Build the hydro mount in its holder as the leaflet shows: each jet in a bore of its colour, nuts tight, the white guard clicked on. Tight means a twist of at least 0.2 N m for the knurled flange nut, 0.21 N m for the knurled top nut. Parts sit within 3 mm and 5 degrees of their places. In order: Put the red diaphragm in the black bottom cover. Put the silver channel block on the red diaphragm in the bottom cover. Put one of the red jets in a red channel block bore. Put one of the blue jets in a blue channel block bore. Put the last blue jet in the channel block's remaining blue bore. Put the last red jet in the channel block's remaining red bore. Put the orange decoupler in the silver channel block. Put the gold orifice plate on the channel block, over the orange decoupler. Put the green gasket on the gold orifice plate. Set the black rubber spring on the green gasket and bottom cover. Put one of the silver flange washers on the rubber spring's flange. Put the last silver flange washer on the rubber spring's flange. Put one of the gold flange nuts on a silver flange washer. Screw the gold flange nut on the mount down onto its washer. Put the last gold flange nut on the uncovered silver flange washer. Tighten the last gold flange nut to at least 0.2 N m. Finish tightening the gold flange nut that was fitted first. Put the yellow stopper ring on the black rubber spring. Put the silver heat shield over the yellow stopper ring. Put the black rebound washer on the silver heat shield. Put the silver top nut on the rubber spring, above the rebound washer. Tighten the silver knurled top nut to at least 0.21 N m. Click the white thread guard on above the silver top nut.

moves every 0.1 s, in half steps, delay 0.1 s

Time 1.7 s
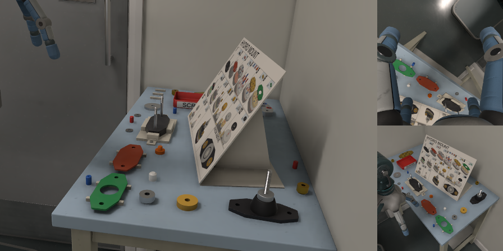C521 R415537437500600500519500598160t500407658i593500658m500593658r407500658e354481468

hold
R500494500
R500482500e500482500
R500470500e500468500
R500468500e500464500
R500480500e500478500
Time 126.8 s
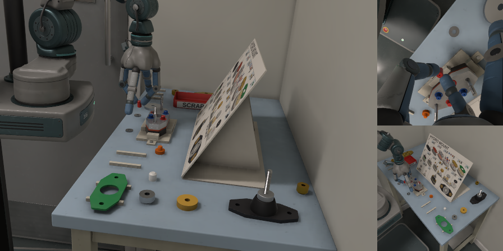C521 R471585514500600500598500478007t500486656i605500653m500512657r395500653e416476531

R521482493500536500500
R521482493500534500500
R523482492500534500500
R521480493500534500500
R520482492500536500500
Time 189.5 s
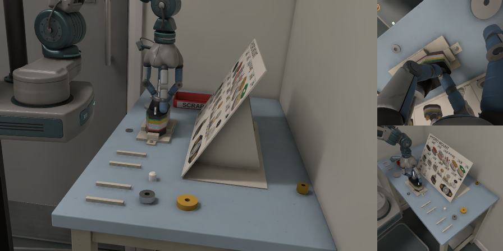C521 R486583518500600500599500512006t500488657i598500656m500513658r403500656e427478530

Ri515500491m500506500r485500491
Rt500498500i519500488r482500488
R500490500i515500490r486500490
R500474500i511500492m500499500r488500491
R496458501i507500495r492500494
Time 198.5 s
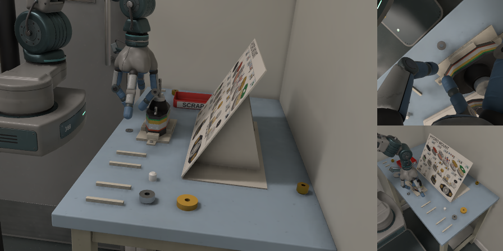C521 R469582494500600500600500499015t500483657i624500638m500517658r376500638e413476512

B499500504
B497500516
B494500533
B491500548
B489499559
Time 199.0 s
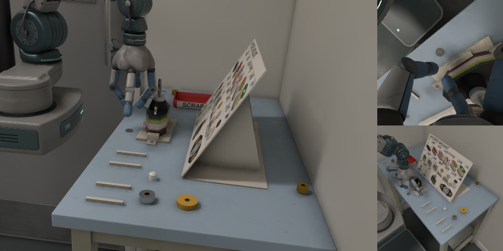C521 R465582501500600500600500508015t500483657i624500638m500517658r376500638e407476515

R499500501 B488499567
B487499569
B487499566
B489499559
B491499549
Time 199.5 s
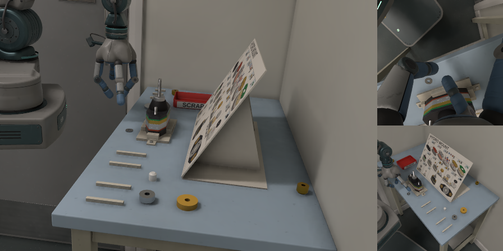C521 R451582518500600500595500530015t500483657i624500638m500517658r376500638e393476517

B493500535
R501500499 B496500519
hold
R504500499
hold
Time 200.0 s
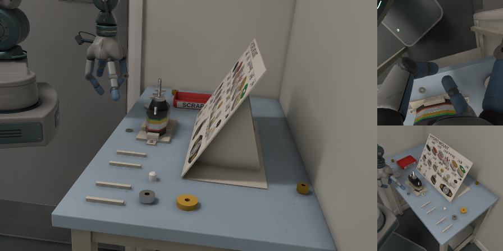C521 R445583524500600500592500539015t500483657i624500638m500517658r376500638e385476518

hold
hold
R501484499
R504466493500498500500t500497500m500503500
R512458480500492500500
R520464466500484500500
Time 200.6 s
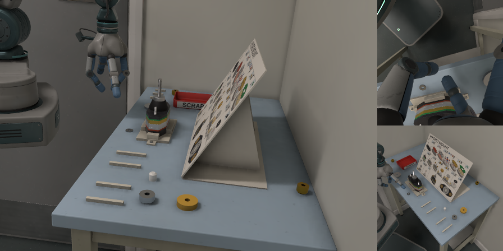C521 R445578522500600500592500540017t500482657i624500638m500518658r376500638e383476518

R532490452500478500500
R536518442500474500500
R539544437499472501500
R539556437499472501500
R537558438500474500500
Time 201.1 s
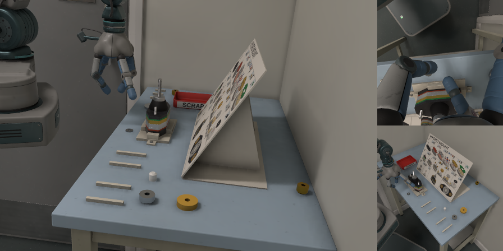C521 R454581509499600500581500559021t500480657i624500638m500520658r376500638e396477516

R535554444499476499500
R527544454499480499500
R520532466499484499500
R510518482
hold
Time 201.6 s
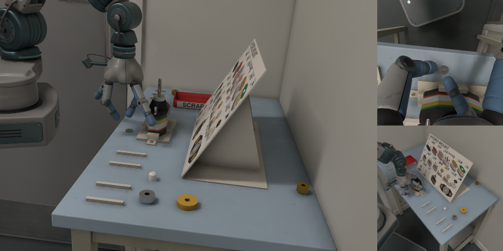C521 R461592497499600500568500573021t500480657i624500638m500520658r376500638e409481512

R500500500
hold
hold
R501518501e506510494
R501536501
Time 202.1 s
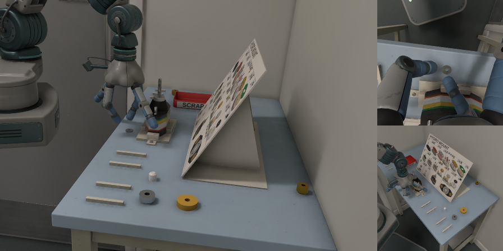C521 R461594497500600500568500573021t500480657i624500638m500520658r376500638e409481512

R501542499
R501534499
R500520500
hold
hold
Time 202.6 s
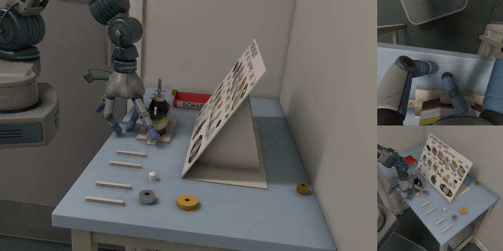C521 R462600497500600500568500573019t500480657i624500638m500518656r376500638e413484511

R494506500m500502501
R489506500m500503502
R484504501
R483504503m500503502
Rm500503502
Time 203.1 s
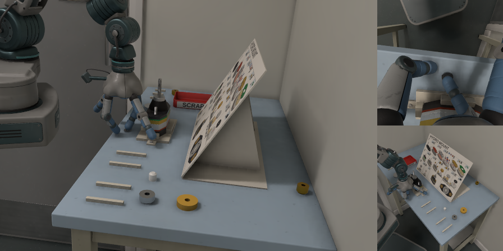C521 R460600497501600500568499573020t500480657i624500638m500519657r376500638e412483511

R493506501m500504502
hold
hold
R499490501m500505503
R500474503499502501500t500504500m500499502
R508456509500506500500t500504499i499500501m500495498
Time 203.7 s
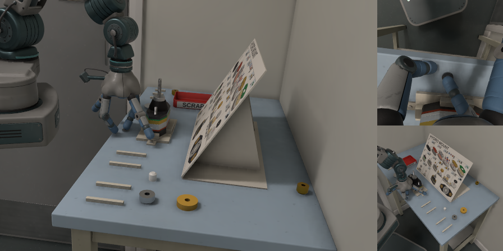C521 R459599497500600500568500573022t500480657i624500638m500522658r376500638e410482511

R513454513500510500500t500509496i497500503m500484492r503500503
R517474514500512500500t500502499i499500500m500493497r501500500
R517498514501512501500t500505497i498500502m500489495r502500502
R510506510501508501500t500508496i495500504m500487493r505500504
Rt500498501i501500499m500503502r499500499
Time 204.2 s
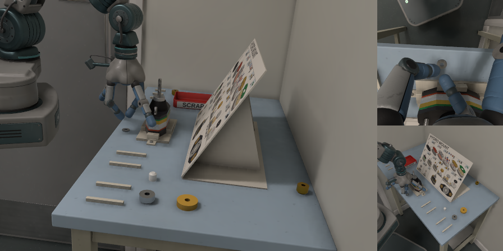C521 R463593500500600500575500566001t500488654i622500640m500508653r378500640e409481513

Rt500501500i499500500m500499500r501500500
Rt500495503i504500497m500506504r496500497
Rt500502500i498500502m500497499r502500502
R500510500t500495503i503500498m500507504r497500498
R499528501t500497502m500507503
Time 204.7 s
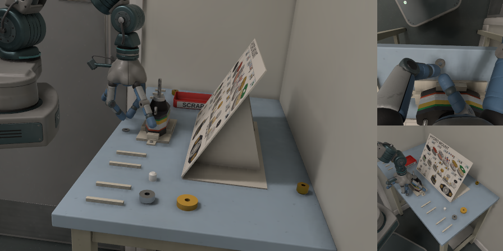C521 R463593500500600500575500566003t500487656i622500640m500509654r378500640e409481513

R500538500t500497502
R500538500
R499528499
hold
R500504500
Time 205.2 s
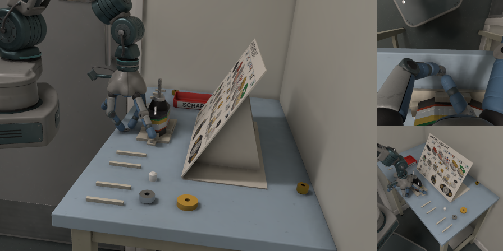C521 R462601500500600500575500566011t500485657i624500638m500515657r376500638e414483512

Rt500505500m500496500
hold
Rt500505500m500496500
R500502500t500505500m500495500
Rt500503500m500495500
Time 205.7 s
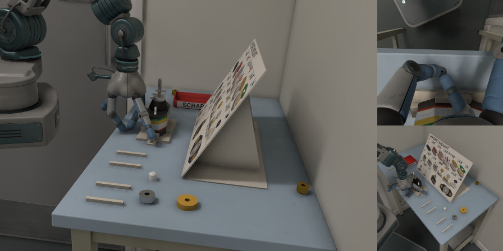C521 R463601500500600500575500566003t500490657i624500638m500512657r376500638e414483512

Rt500501500m500499500
Rt500505497i499500501m500493496r501500501
Rt500509494i496500504m500487491r504500504
Rt500512492i493500506m500482488r507500506
Ri493500506m500482489r507500506
Ri493500506r507500506
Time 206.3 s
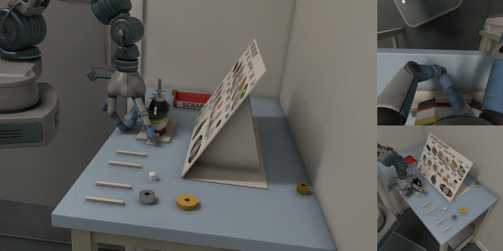C521 R463601500500600500575500566002t500490657i619500642m500511657r381500642e414483512

R500502500i493500505r507500505
R500494500i494500505r507500505
R500486500i495500504
R500474500i494500504r506500504
R500462500i498500501r506500503
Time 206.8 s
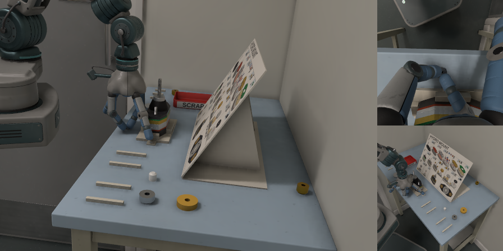C521 R462599501500600500575500566002t500491657i610500649m500511657r390500649e412482513

R500452500
R503444500i498500501r504500502
R510436496i496500503r506500503
R518428493499502501500i495500503r507500503
R528420492499504501500
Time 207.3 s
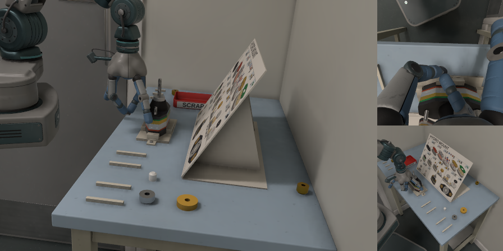C521 R463586500500600500575500566001t500491657i607500652m500511657r397500653e406479514

R541416491500504500500i501500499
R561426482501506501500i500500499r501500501
R575446477501506501500i498500501
R577488478500506500500
R565524481500506500500i495500503
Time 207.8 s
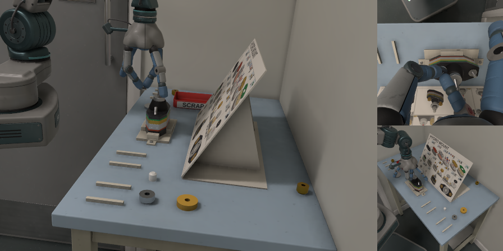C521 R478566496500600500578500562001t500491657i603500653m500511657r402500656e414479515

R545546486500506500500
R530548490i498500501
R514530494
R504512499
hold
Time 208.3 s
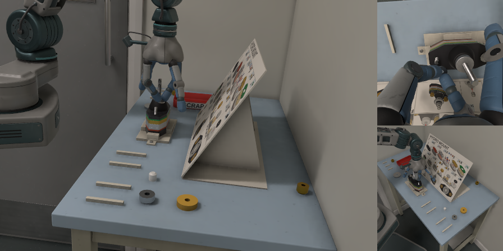C521 R487575493500600500580501560001t500491657i599500655m500511657r402500656e423482512

hold
hold
R493502496
R485504490
R485508490
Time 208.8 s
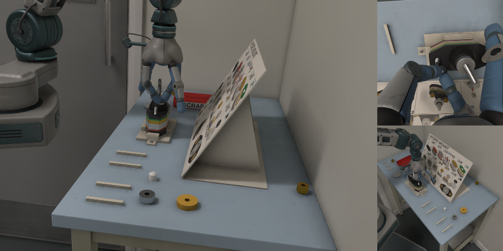C521 R485576493500600500580500560001t500491657i599500655m500511657r402500656e422482512

R487514493
R494518497e499508496
R499520499
R500522500
R500524500
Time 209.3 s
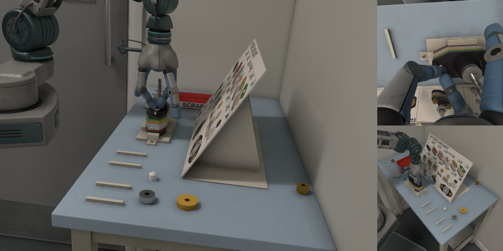C521 R484580492500600500580500560001t500491657i599500655m500511657r402500656e422483511

R500524500
R500526500
R500522503
hold
hold
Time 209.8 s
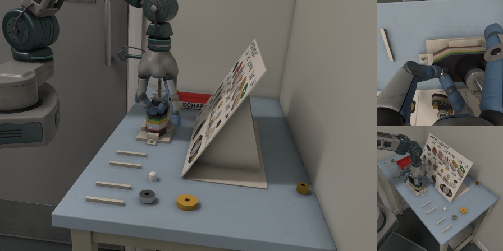C521 R484584491500600500580500560001t500491656i599500655m500511657r402500656e423484511

R500506503t500510495i502500499m500484491r498500499
R500504503t500503498i512500493m500493495r487500493
Rt500495500i515500491m500502499r479500487
Rt500492501i520500486m500506501r483500489
R497502503t500492501i515500488m500507501r487500490
Rt500493502i510500491m500507502r490500492
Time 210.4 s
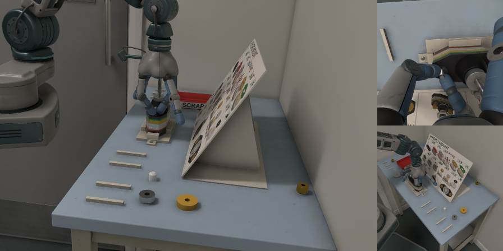C521 R484584492500600500580500560009t500485657i617500645m500513656r384500645e423484511

Rt500496501m500505501
Rt500497501m500504501
R500498500
R500480500t500499500m500501500
R501456501t500505498i499500501m500493497r501500501
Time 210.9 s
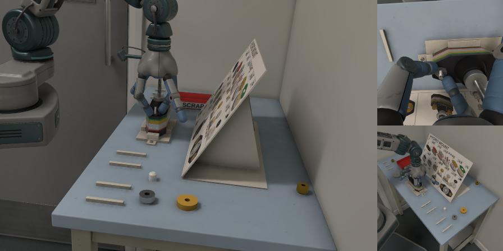C521 R484584492500600500580500560019t500481658i624500639m500519658r376500638e423484511

R503428506t500510496i496500503m500486494r504500504
R503412511501498499500t500510495i494500505m500484492r506500505
R503412528500494500500t500502498i497500503m500495497r504500503
R505424545501492501500t500491502i502500498m500510503r499500499
R509454575501488501500t500485504i505500496m500519506r495500496
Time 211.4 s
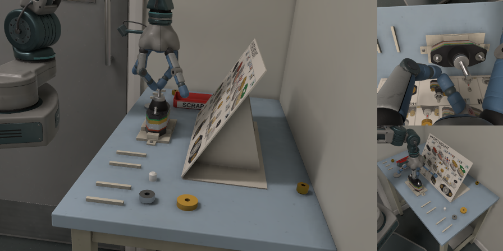C521 R484564496501600500579500562000t500489654i619500642m500507652r381500642e416480515

R510484596501484501500t500487503m500518505
R510508610500480500500
R512524612500480500500m500505501
R512532609500482500500e514518531
R510536608500482500500e517520531
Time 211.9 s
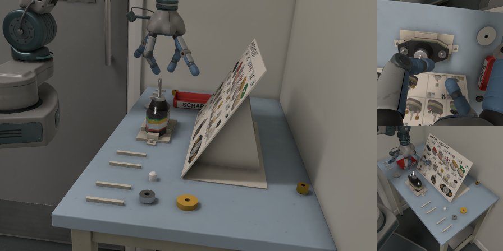C521 R487563522500600499568500573033t500474657i624500639m500526658r376500638e417481522

R509538606501482499500e521520533
R512540606503482500500e522524534
R512540606503482500500e529526539
R510538608501482499500
R512538606501482499500
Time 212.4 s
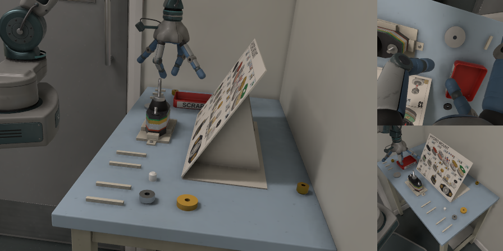C521 R489573550500600500555501583033t500474657i624500639m500526658r376500638e424488532

R512540606501482499500
R512538606501480499500
R512538606501482499500
R512538603501482499500
R510536596503484500500e531550548
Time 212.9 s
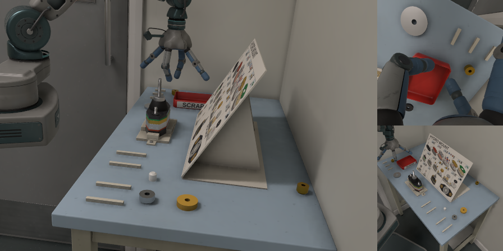C521 R492583579500600499541501591033t500474657i624500639m500526658r376500638e433498546

R508528579503486500500
R506520558501490499500
R507510530501494499500
R503504509
hold
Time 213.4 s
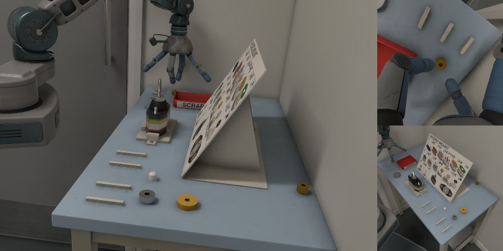C521 R493589594500600499532501595033t500474657i624500639m500526658r376500638e437505553

hold
hold
R503512500
R503524500
R501536499
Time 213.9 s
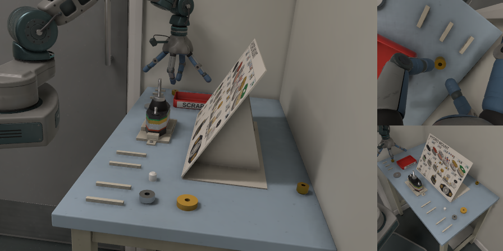C521 R493590594500600500532500595033t500474657i624500639m500526658r376500638e438506553

R500540500
R500534500
R500526500
hold
R499504499
